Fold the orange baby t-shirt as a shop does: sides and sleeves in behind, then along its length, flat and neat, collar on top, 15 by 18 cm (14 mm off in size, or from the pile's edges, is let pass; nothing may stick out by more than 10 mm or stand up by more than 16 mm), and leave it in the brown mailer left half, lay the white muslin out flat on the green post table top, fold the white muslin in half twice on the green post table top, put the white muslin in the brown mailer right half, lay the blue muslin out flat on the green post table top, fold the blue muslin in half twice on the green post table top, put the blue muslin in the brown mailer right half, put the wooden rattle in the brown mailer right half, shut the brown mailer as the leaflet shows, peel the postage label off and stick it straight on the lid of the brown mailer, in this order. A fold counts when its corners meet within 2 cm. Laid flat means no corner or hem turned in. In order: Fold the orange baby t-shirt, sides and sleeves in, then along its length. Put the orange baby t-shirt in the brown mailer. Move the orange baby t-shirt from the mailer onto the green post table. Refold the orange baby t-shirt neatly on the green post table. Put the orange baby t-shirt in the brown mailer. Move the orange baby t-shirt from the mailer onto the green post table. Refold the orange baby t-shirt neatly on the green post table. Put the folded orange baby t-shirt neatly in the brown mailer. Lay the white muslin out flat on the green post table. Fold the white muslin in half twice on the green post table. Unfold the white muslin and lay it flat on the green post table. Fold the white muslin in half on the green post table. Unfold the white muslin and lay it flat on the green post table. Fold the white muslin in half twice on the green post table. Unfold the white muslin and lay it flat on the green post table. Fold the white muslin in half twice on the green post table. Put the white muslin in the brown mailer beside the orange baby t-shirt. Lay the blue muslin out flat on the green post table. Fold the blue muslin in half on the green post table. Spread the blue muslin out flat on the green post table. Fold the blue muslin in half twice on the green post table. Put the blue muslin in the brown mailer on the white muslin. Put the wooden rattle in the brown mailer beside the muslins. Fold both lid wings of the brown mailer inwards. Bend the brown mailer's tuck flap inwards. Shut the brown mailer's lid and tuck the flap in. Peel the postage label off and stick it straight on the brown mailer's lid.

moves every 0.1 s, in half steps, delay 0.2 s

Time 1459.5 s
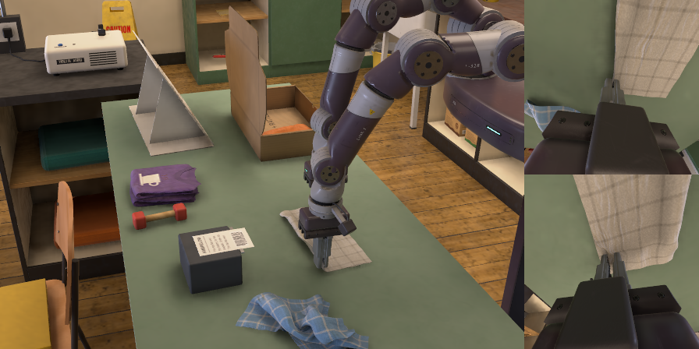C528 R539706589499600500403499474013e565584599 L532703530496600499597504525002e576591533

R501500508500500500497
R502500510
R502500510
R501500508
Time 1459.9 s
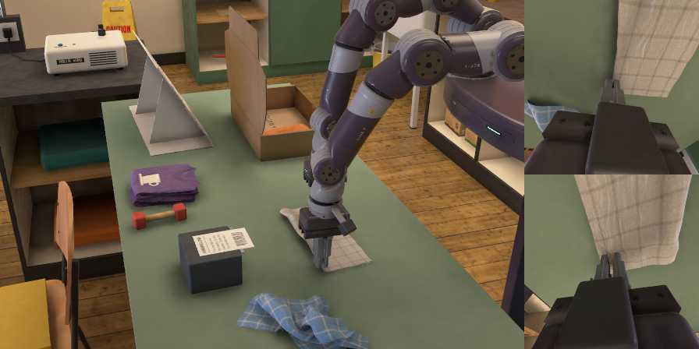C528 R539706590499600500403499474010e564584600 L532703530496600499597504525002e576591533

R501498506
hold
R502500502500500500503
hold
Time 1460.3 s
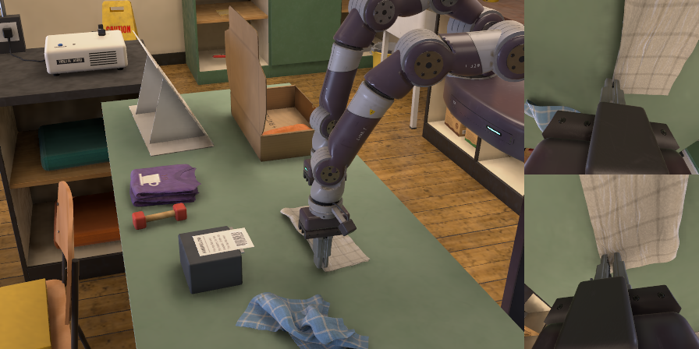C528 R539706591499600500403499474010e564584601 L532704530496600499597504525002e576591533

hold
R500500500500500500497
hold
hold
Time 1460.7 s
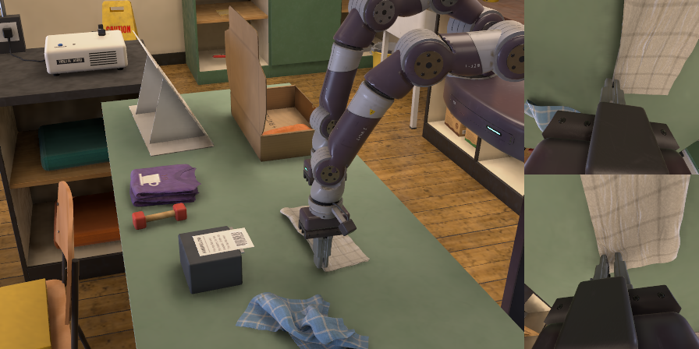C528 R539706591500600500403500474010e564584601 L532703530496600499597504525002e576591533

hold
R504492499
R504482499
R502474500500500500503
R504470499500500500505
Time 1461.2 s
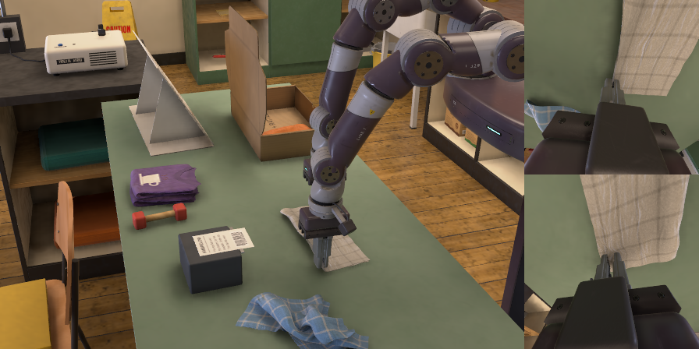C528 R539705591500600500403500474010e565583601 L532704530496600499597504525002e576591533

R503468495
R504470491500500500504
R501472484
R499474476500500500505
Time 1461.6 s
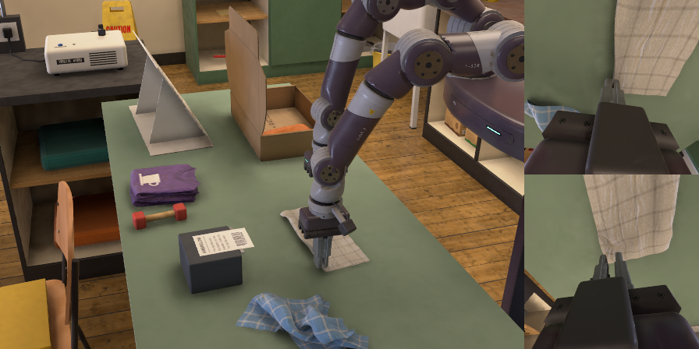C528 R539699591499600500403499474019e567577601 L532703530496600499597504525002e576591533

R498476470
R500476465500500500504
R498478466
R498482470
